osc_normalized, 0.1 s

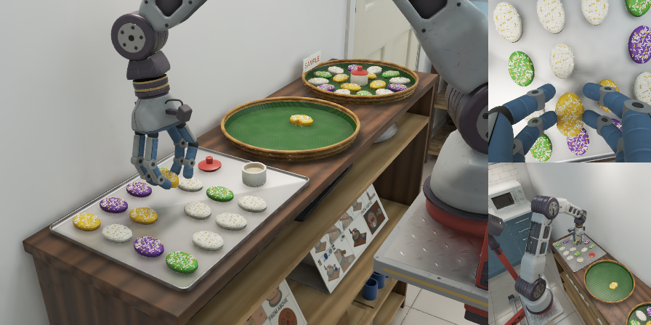R 744 272 69, -17 3 -99, 17 99 1, 31, tips 18 -23 147, 18 23 147, -18 23 147, -18 -23 147. Camera 139 914 544, 50 -73 -46, -83 -56 -3

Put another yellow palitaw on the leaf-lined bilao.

[0.006, -0.079, 0.018, -0.001, 0.001, -0.087, 0.52, 0.000, 0.000, 0.000, 0.000, 0.000, 0.000, 0.000, 0.000, 0.000, 0.000, 0.000, 0.000]
